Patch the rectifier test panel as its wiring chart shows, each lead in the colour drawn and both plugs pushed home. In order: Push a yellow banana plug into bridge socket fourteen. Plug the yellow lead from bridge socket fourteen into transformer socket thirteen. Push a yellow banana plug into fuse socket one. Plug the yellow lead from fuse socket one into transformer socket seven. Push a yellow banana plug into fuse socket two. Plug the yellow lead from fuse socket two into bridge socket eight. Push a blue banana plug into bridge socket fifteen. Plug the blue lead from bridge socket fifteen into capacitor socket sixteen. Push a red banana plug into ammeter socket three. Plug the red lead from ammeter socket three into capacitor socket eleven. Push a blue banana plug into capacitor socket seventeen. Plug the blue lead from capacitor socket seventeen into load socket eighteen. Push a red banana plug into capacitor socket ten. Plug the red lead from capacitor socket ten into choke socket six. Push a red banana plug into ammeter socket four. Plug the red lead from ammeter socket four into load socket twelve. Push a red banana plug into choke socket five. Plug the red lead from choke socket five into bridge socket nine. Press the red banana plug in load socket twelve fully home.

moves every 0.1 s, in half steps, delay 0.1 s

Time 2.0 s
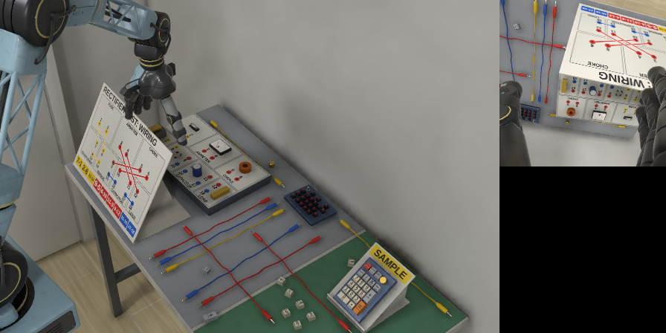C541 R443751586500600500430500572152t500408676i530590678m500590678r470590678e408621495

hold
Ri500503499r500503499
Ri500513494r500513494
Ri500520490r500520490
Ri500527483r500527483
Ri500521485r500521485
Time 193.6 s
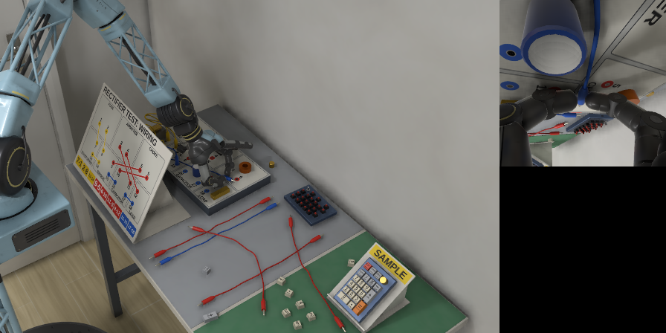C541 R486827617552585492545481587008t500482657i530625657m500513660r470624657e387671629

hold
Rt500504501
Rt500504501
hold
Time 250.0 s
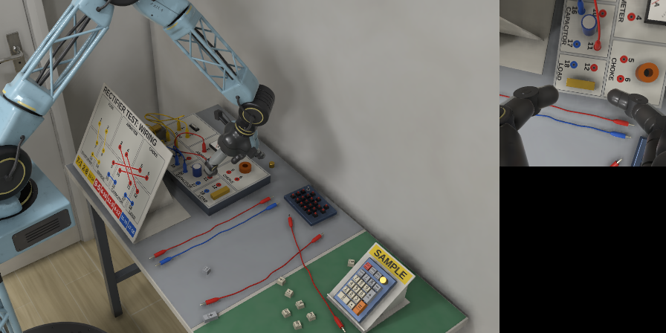C541 R485800598467593519575513564067t500454672i530623659m500545675r470622659e427652589

R499484447476532509500m500501503
R497486446474532508500
R499486447475532506500e484504522
R496486448475532504500t500500499
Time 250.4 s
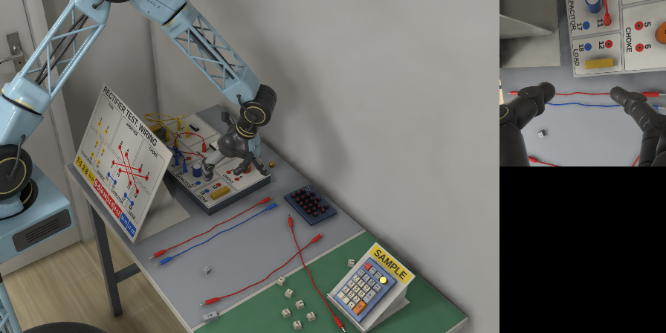C541 R485797587466593511587526542072t500452676i530622659m500547678r470622659e425652592

R496486448475532504500
R497488446475534504500t500499500
R497486446473534504500
R496488448473532504500
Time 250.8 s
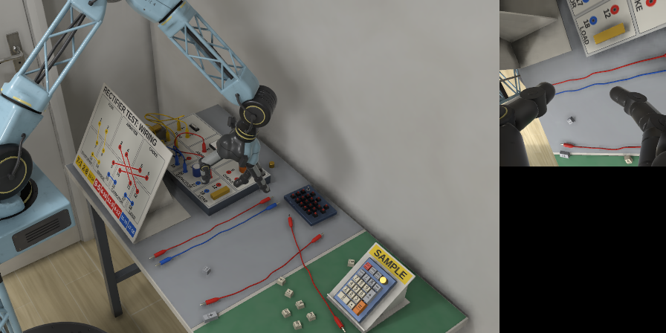C541 R484794576466594504593534515072t500451676i530622659m500547678r470622659e423653595

R492492449474532502500
R484502446474532502500e492520529
R478510446475532500500e491524533
R474516447475532500500e493528534
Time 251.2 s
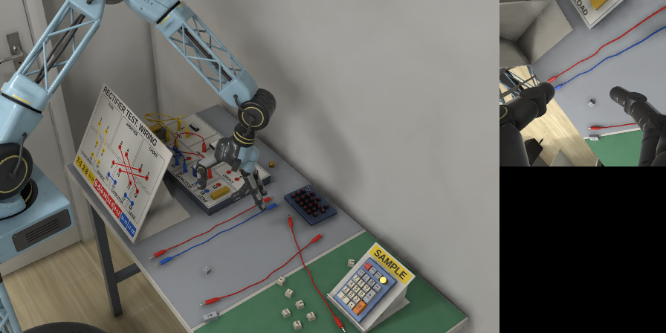C541 R481794565465593496593535487072t500451676i530622659m500547678r470622659e421656600

R472520446475532500500
R470520444473532499500
R470520446473532497500
R468520445474532496500
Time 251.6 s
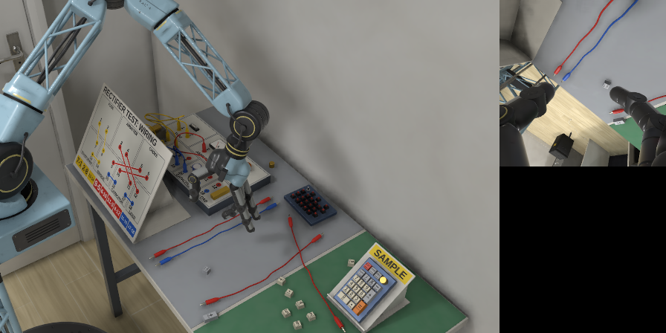C541 R475798554463592488587529460072t500451676i530622659m500547678r470622659e420662606

R468520445474532496500
R470522446474532496500e498544537
R469522449474530496500
R465524452472530495500
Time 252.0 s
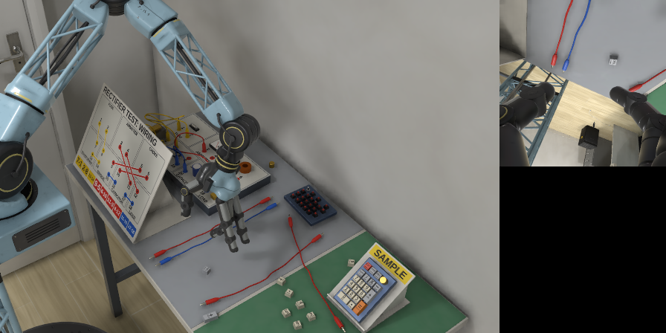C541 R469802543463591480576517437072t500451676i530622659m500547678r470622659e420670612

R459530459473530493500
R453536470473532491500
R448540478473532491500e479562550
R447542482473530491500e476568551
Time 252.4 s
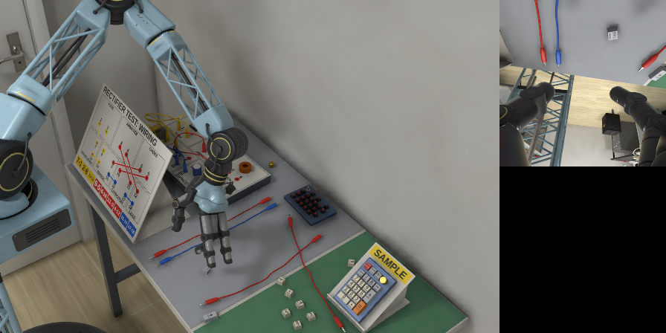C541 R460809536462588472560500420072t500451676i530622659m500547678r470622659e418680620

R450544485475528492500e475568549
R455546489480524491500
R465548492484518492500
R477550501489512496500
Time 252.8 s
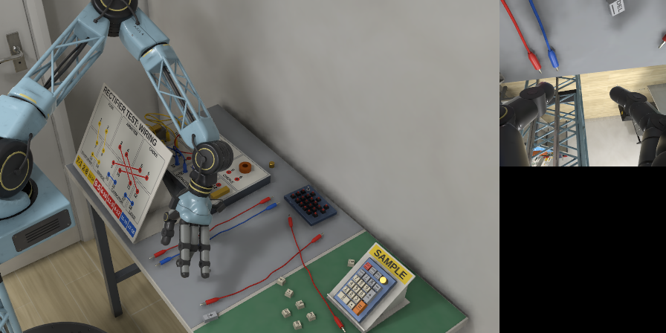C541 R451818534462586466545485412072t500451676i530622659m500547678r470622659e414692628

R483552507492508497500
R492542506
R496520505
R499504502
